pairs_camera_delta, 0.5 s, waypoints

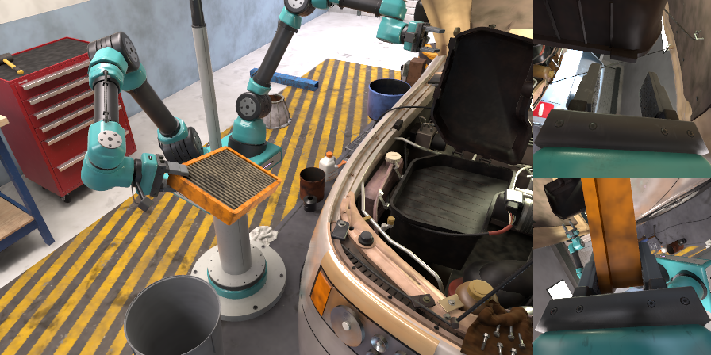R -222 2 1014, 87 11 48, -36 81 46, 40. L 573 -462 1333, 63 42 -65, 7 -87 -49, 52. Camera 1802, -4 -80 -60

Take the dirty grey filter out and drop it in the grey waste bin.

R: position x=-82 y=+48 z=+37 rotation rx=-11.1 ry=-3.0 rz=-2.7 grip=-10 | L: position x=+6 y=+3 z=-6
